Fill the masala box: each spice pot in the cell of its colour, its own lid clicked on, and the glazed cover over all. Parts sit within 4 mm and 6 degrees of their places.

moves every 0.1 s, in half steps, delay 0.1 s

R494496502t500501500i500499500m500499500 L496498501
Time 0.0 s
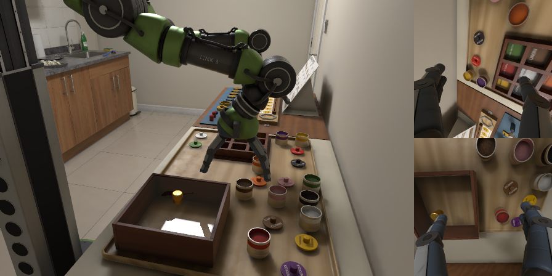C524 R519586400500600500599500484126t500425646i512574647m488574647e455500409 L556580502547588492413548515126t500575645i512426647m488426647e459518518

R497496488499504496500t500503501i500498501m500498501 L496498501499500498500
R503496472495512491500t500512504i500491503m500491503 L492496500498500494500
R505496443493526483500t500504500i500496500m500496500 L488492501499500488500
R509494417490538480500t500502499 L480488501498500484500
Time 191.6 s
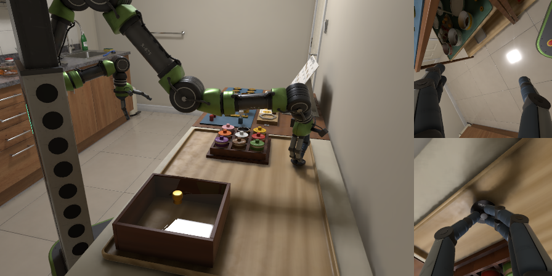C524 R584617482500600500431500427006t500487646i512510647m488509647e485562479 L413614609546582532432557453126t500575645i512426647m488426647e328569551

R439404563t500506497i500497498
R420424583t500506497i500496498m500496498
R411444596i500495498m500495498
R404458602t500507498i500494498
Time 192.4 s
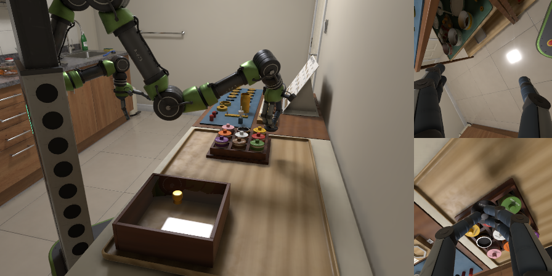C524 R560595508501600499431500427004t500489645i512510646m488510646e468572489 L413614609546582532432557453126t500575645i512426647m488426647e328569551

R403476605
R411484596
R422494583
R444510560
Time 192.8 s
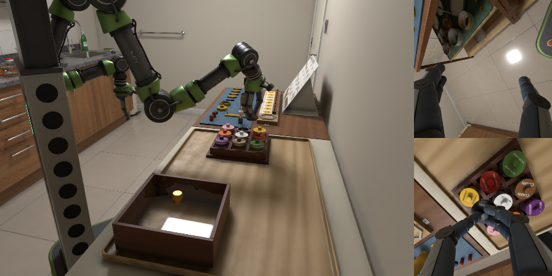C524 R545591525501600499431500427004t500489645i512510646m488510646e458576494 L413614609546582532432557453126t500575645i512426647m488426647e328569551

R466526535
R485530515
R494526502
R498514499
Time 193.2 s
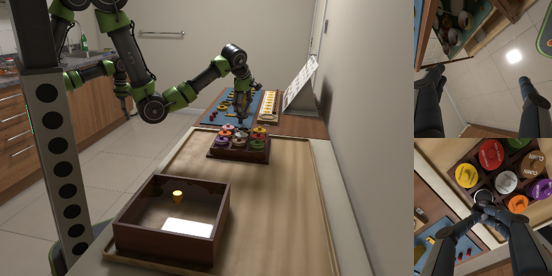C524 R537594533500600500431500427004t500489645i512510646m488510646e453577495 L413614609547582532432557453126t500575645i512426647m488426647e328569551

R498506499
hold
hold
hold
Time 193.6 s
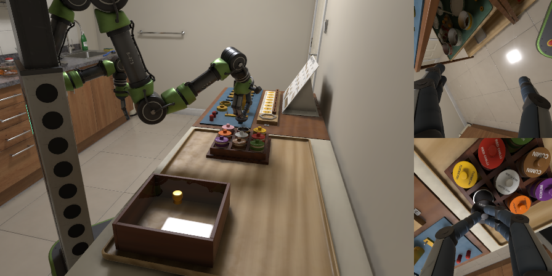C524 R537596533500600500431500427004t500489645i512510646m488510646e452578494 L413614609547582532432557453126t500575645i512426647m488426647e328569551

R505508495
R509518489
R513530486
R511538487
R505540490
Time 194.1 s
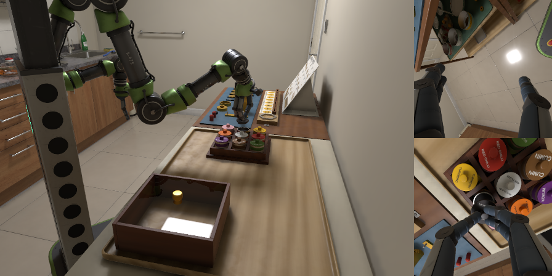C524 R539599532500600500431500427004t500489645i512510646m488510646e452578494 L413614609547582532432557453126t500575645i512426647m488426647e328569551

R501534496
R499528498
R498522499
R498522499
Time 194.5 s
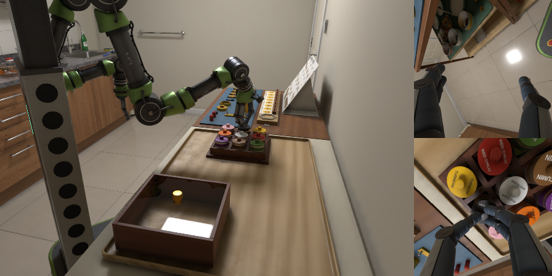C524 R540605531500600500431500427004t500489645i512510646m488510646e450578493 L413614609547582532432557453126t500575645i512426647m488426647e328569551

R498522499
R498524499
R498530499
hold
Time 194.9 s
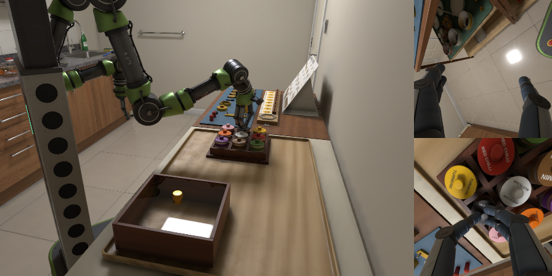C524 R540607531501600500431501427004t500489645i512510646m488509646e450578493 L412614609547582532432557453126t500575645i512426647m488426647e328569551

hold
R499528498
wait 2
R499522498
R499514498t500505498i500496499m500496499
R499508498t500502500i500498500m500498500
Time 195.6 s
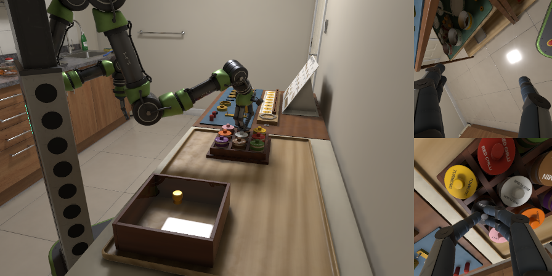C524 R540607531501600500431501427004t500489645i512510646m488510646e450578493 L412614609547582532432557453126t500575645i512426647m488426647e328569551

R499502498t500499500i500501500m500501500
R498498499t500498500i500502500m500502500
R498494499t500497500i500503500m500503500
R498492499
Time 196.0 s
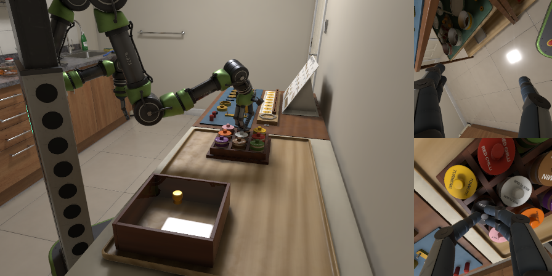C524 R540607531500600500431500427006t500488645i512511646m488511646e450579493 L412614609547582532432557453126t500575645i512426647m488426647e328569551

R498488499
R498474499
R496462493t500499500i500501500m500501500
R487452470500508500500i500502500m500502500
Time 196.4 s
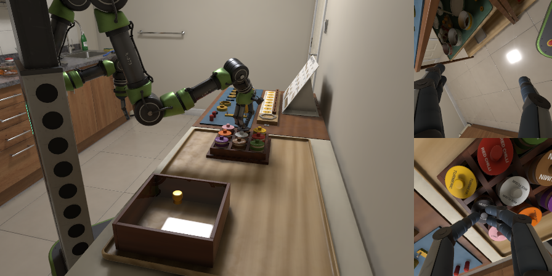C524 R540606531500600500431500427010t500486645i512513646m488513646e450578493 L413614609547582532432557453126t500575645i512426647m488426647e328569551

R475450441500518500500t500495501i500505501m500505501
R460458410500528500500
R451466387500534500500t500495501i500505501m500505501
R445478374500538500500t500495500i500505500m500505500
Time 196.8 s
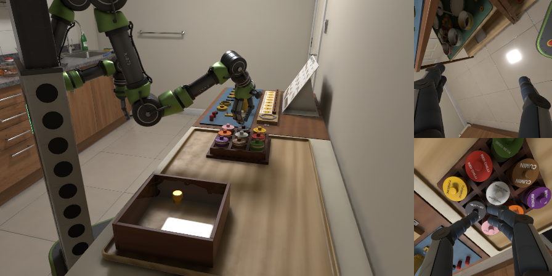C524 R537598523500600500426500433017t500483645i512516647m488516647e448579491 L413614609547582532432557453126t500575645i512426647m488426647e328569551

R442482371500538500500
R442486371498538501500t500495500i500505500m500506500
R442486371499540502500m500504500
R444488370499540502500t500494500i500506500m500506500
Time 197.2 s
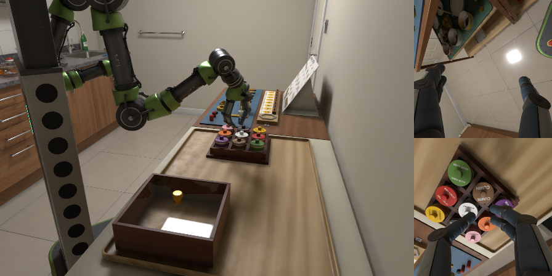C524 R528594502501600501413501451026t500478645i512521647m488521647e437581487 L412614609547582532432557453126t500575645i512426647m488426647e328569551

R444488370498540501500t500496500i500504500m500503500
R444488370498540501500t500496500i500504500m500504500
R444488368498540501500i500503500
R444488368498540501500
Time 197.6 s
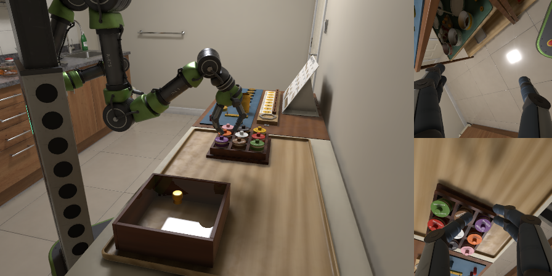C524 R519592481500600501404500472037t500472645i512526647m488526647e428581486 L412614609547582532432557453126t500575645i512426647m488426647e328569551

R444486370498540501500
R444486370498540501500
R444488370498540501500
R444488368498540501500
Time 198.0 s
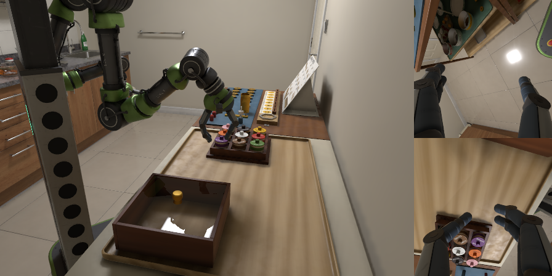C524 R509590459500600501400500495040t500471646i512528647m488528647e425581487 L412614609547582532432557453126t500575645i512426647m488426647e328569551

R444488368498538501500
R444486368499538502500
R446486368499540502500
R446486368498540501500
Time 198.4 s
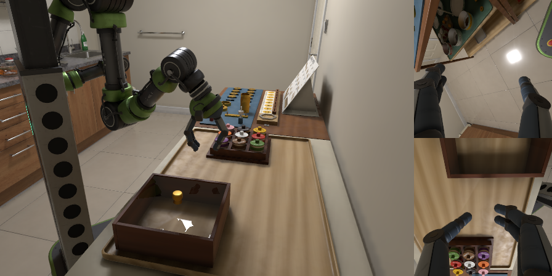C524 R500588438501600501401500517040t500471646i512528647m488528647e428581486 L412614609547582532432557453126t500575645i512426647m488426647e328569551

R446488368498540501500
R446490370498538501500
R448494376498538501500
R454504390498534501500
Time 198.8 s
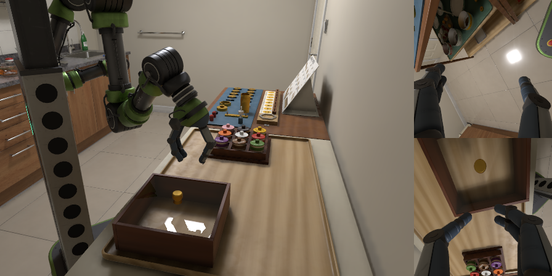C524 R491586416500600501408500539040t500471646i512528647m488528647e433581479 L412614609547582532432557453126t500575645i512426647m488426647e328569551

R463514413498528501500
R476526445
R486532473
R493528491
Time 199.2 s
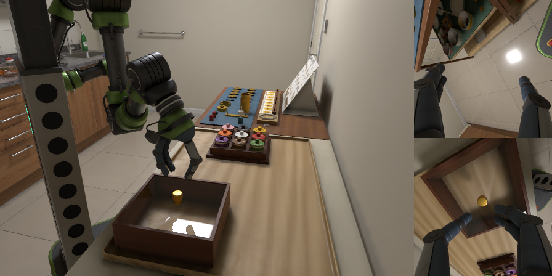C524 R485588400501600501416500554040t500471646i512528647m488528647e436580473 L412614608547582532432557453126t500575645i512426647m488426647e328569551

R498520501
hold
R501504502
hold
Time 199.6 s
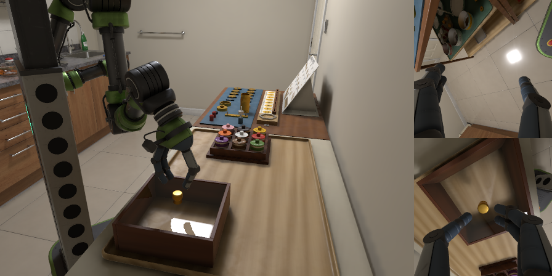C524 R484592399500600500416500555040t500471646i512528647m488528647e435580474 L412614608547582532432557453126t500575645i512426647m488426647e328569551

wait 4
R499500502
hold
hold
hold
R501512502t500501500i500499500m500499500
R501528504t500505499i500496499m500496499
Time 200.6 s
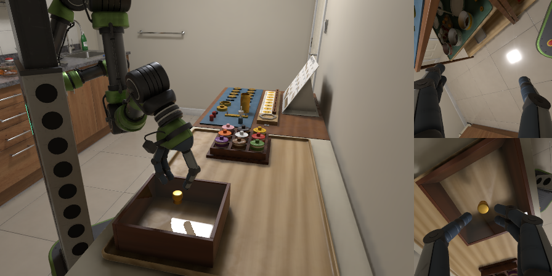C524 R484593399500600500416500554040t500471646i512528647m488528647e434580475 L412614608547582532432557453126t500575645i512426647m488426647e328569551

R501544504t500503500i500497500m500497500
R501552502t500507499i500494499m500494499
R501548502t500502500i500497500m500498500
R501540502t500508498i500494499m500494499
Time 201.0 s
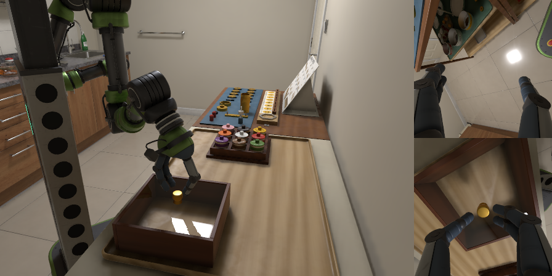C524 R485599400500600500416500554033t500475645i512525646m488524646e433581477 L412614608547582532432557453126t500575645i512426647m488426647e328569551

R499528502t500499500i500500501m500500501
Rt500498501
R498506501i500502500
Ri500501500m500501500
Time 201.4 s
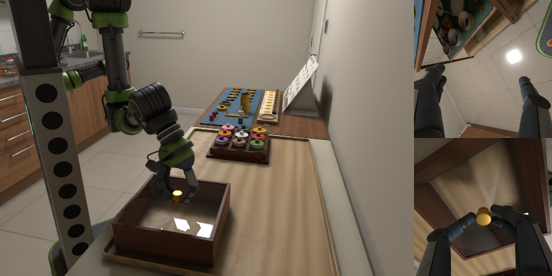C524 R485604400500600500416500554027t500478645i512522647m488522647e432581480 L412614608547582532432557453126t500575645i512426647m488426647e328569551

Rt500504500i500495500m500495500
Rt500505500i500495500
Rt500505500i500495500m500495500
Rt500505500i500495500m500494500
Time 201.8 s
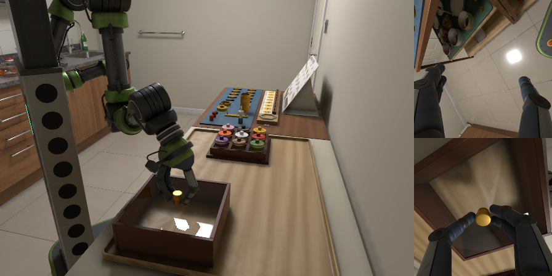C524 R485604400500600500416500554023t500480646i512519647m488519647e432581480 L412614609547582532432557453126t500575645i512426647m488426647e328569551

Rt500501500i500495500m500494500
Ri500495500m500494500
Rt500499500i500499500m500494500
Rt500502499i500499499m500499499
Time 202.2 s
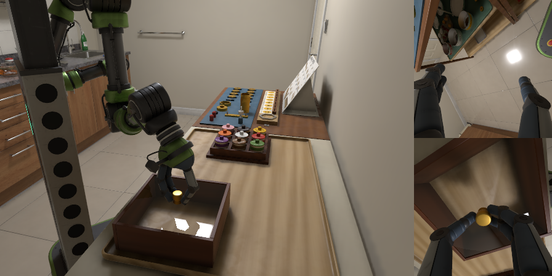C524 R485604400500600500416500554018t500480646i512516647m488514647e432581480 L412614609547582532432557453126t500575645i512426647m488426647e328569551

Rt500516494i500489496m500490496
Rt500529485i500479490m500481490
R500500500t500536478i500472485m500473485
Rt500534480i500473486m500474486
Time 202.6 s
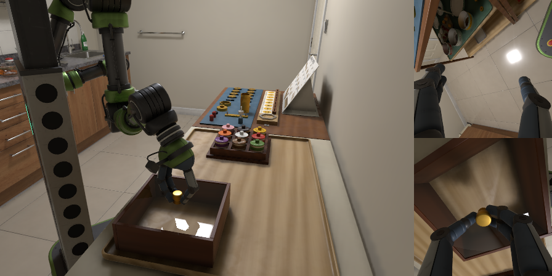C524 R485605400500600500416500554011t500484644i512513646m488511646e432581480 L412614608547582532432557453126t500575645i512426647m488426647e328569551

Rt500532481
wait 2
R498488501
R499474502
R502450508498498501500
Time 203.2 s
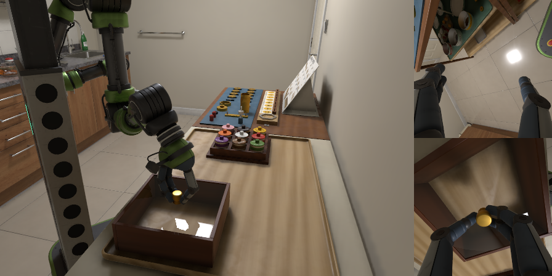C524 R485605400500600501416499554011t500484644i512513646m488511645e432581479 L412614608547582532432557453126t500575645i512426647m488426647e328569551

R507432519498494501500
R519420544500484500500
R529422571500474500500
R539436593500466500500
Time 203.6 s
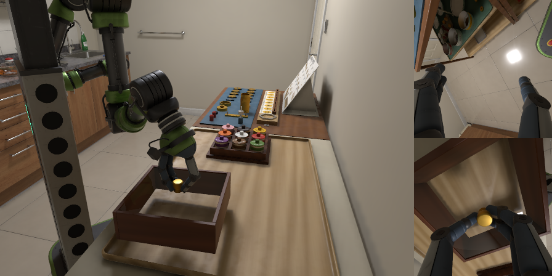C524 R486596402499600500414500552010t500485643i512514646m488511646e433581477 L413614608547582532432557453126t500575645i512426647m488426647e328569551

R544452604500460500500
R546464612502456499500
R548470615502456499500
R548474615502456499500t500529483i500470484
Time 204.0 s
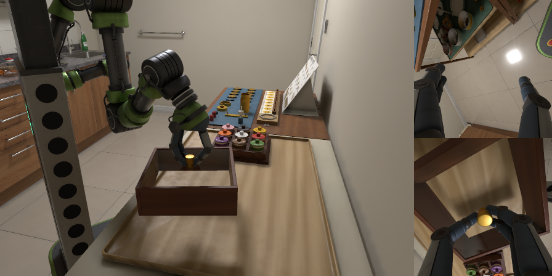C524 R493587418499600500405500533008t500486643i512514646m488509645e433581480 L413614608547582532432557453126t500575645i512426647m488426647e328569551

R548476615500456500500t500529482i500472486
R548476617500454500500
R550476617501454498500
R550476617502454499500
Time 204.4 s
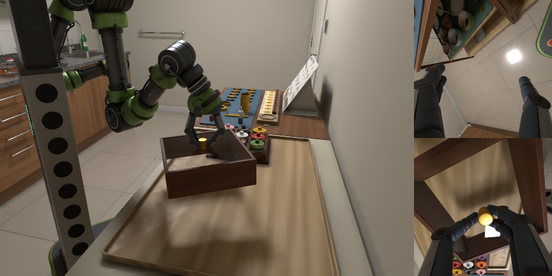C524 R501584437499600499400499508008t500487643i512514646m488509645e433581483 L413614608547582532432557453126t500575645i512426647m488426647e328569551

R550476615502456499500
R550476615502456499500
R550476615502456499500
R550476615502456499500
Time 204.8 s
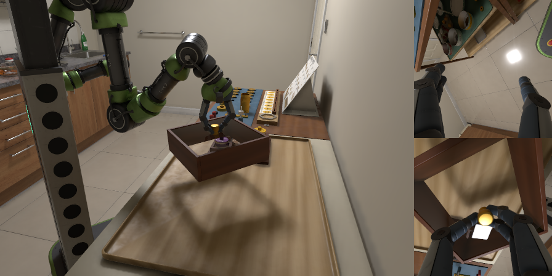C524 R510580456499600500402499482008t500487643i512515646m488509645e435581483 L413614608547582532432557453126t500575645i512426647m488426647e328569551

R550474615502456499500
R548476617502454499500
R548474617501454498500
R548476615499454498500
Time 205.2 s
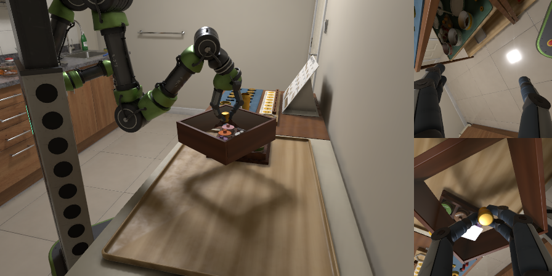C524 R518577474499600500409499458008t500487643i512515646m488509645e442580483 L413614609547582532432557453126t500575645i512426647m488426647e328569551

R550476615500456500500
R550476615502456499500
R550480615502456499500
R547488613502456499500
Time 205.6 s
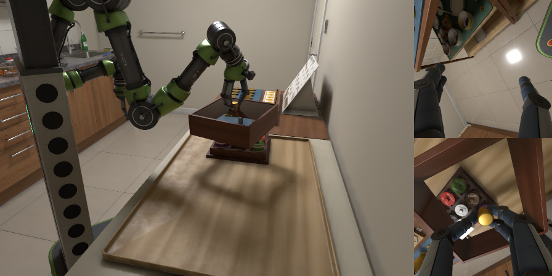C524 R527574493499600499423499437008t500487643i512515646m488509645e452578485 L413614609546582532432557453126t500575645i512426647m488426647e328569551

R545502608502458499500
R535524588502466499500
R524542562502476499500
R512546534
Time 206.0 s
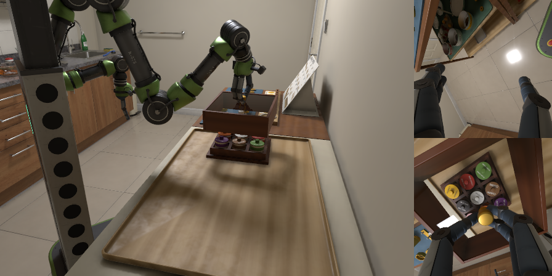C524 R535574511499600500440499420008t500487643i512515646m488509645e460576490 L413614609546582532432557453126t500575645i512426647m488426647e328569551

R502540514
R499526502499498498500
R498514499
R498506499
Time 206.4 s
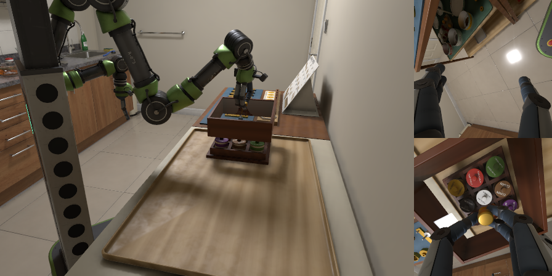C524 R536582516499600500445500417008t500487643i512515646m488509645e458576490 L413614609547582532432557453126t500575645i512426647m488426647e327569551

hold
R498498501
hold
hold
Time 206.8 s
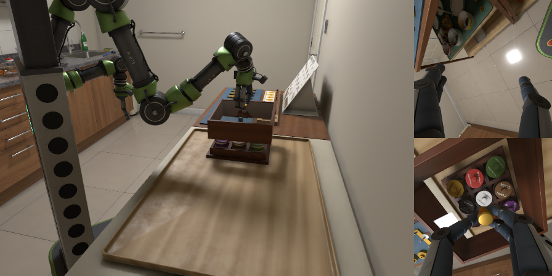C524 R536583515500600500445500417008t500487643i512515646m488509645e457577490 L413614609546582532432557453126t500575645i512426647m488426647e328569551

hold
hold
hold
R496494499
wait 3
R496506499496498501500
R494520502495496504500
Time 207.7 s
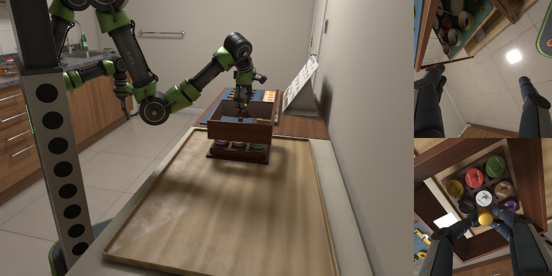C524 R536583515500600500445500417008t500487642i512515646m488509645e456577490 L413614609547582532432557453126t500575645i512426647m488426647e328569551

R492532502491496505500
R494536502491496505500
R494538502493498504500
R496538501
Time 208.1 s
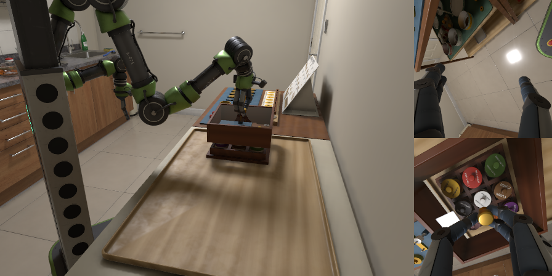C524 R536588515498600496447495416008t500487642i512515646m488509645e455577491 L413614609546582532432557453126t500575645i512426647m488426647e328569551

R496538499
R498538499
R498536499
R498536501
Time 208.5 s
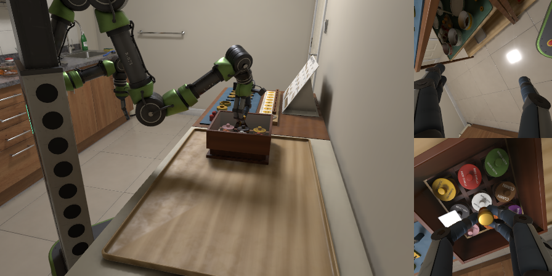C524 R535595516496600494447493415008t500487642i512515646m488509645e452578490 L413614609547582532432557453126t500575645i512426647m488426647e328569551

R498530501
R498522501
hold
hold
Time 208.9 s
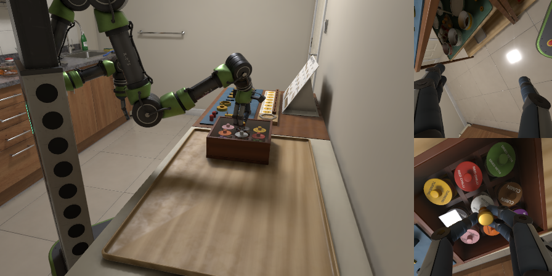C524 R536601516496600494447493415008t500487643i512514646m488509645e450579490 L413614609546582532432557453126t500575645i512426647m488426647e328569551

hold
hold
R498494499500500500500
hold
hold
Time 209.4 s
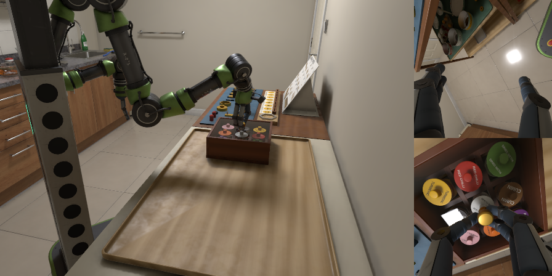C524 R535602516496600493447492416008t500487643i512514646m488509645e450578490 L413614609547582532432557453126t500575645i512426647m488426647e328569551

hold
R498494499500500500500
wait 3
R498500501t500521489i500480491m500483491
R498502501502500499500t500506497i500494498m500495498
Rt500499500i500501500m500501500
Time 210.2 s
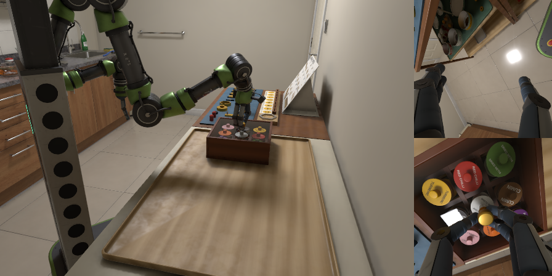C524 R535602516496600493447492416008t500487642i512515646m488509645e450578490 L413614609547582532432557453126t500575645i512426647m488426647e328569551

R498502499504500499500t500498500i500502500m500502500
R498502499502500499500t500496500i500504500m500503499
Rt500495501i500506501m500506500
Rt500485503i500513501m500517501
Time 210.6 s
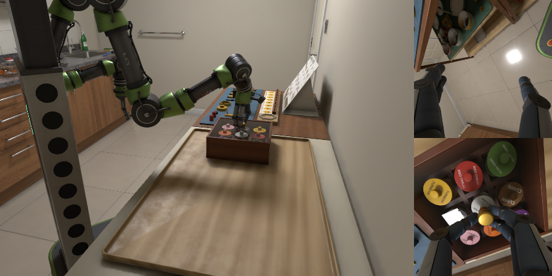C524 R535602516497600494447493415012t500485642i512516646m488511645e450579490 L412614609547582532432557453126t500575645i512426647m488426647e328569551

Rt500482503i500514501m500520501
Rt500480503i500513500
Rt500481503i500503500m500505500
Rt500484503i500499500m500499500
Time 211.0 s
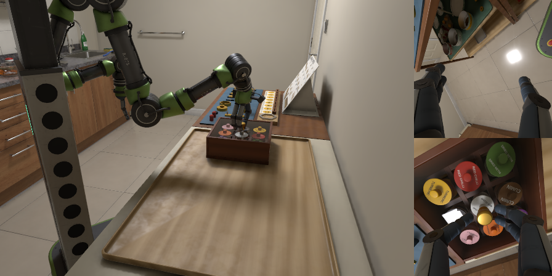C524 R535601515497600494447493415040t500473644i512530646m488530646e450579490 L412614609547582532432557453126t500575645i512426647m488426647e328569551

R498504501t500486502i500497500
R498500501t500488502
R498484501t500491502
R496462501i500499500
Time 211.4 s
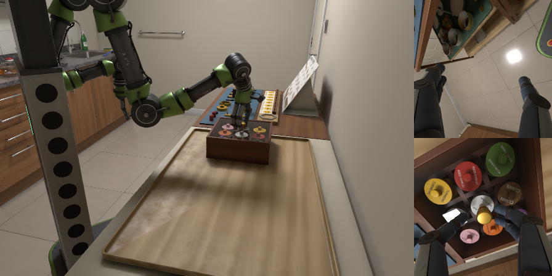C524 R535601515497600495447494415048t500462646i512528646m488528646e450579490 L412614609547582532432557453126t500575645i512426647m488426647e328569551

R485428504t500502500
R463406509t500501499i500502500m500502500
R432408517502500499500t500512497i500495498m500495498
R409428522503500497500t500502499i500508500m500508500
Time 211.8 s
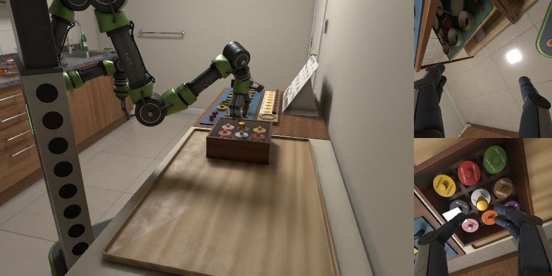C524 R533592516497600494447493415050t500460646i512528646m488528646e452578491 L413614609546582532432557453126t500575645i512426647m488426647e328569551

R403450524505500496500t500501500
R414468520507500496500
R435480514508500498500
R457488508508500498500i500502500
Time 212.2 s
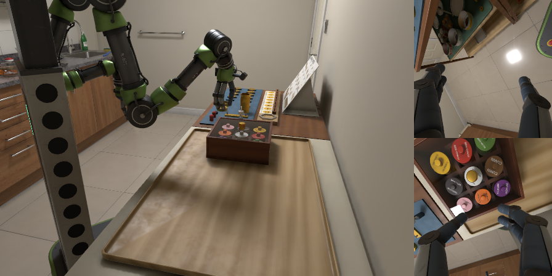C524 R517581520499600497447497415055t500463646i512534646m488535646e445580490 L412614609547582532432557453126t500575645i512426647m488426647e328569551

R476494505
hold
hold
hold
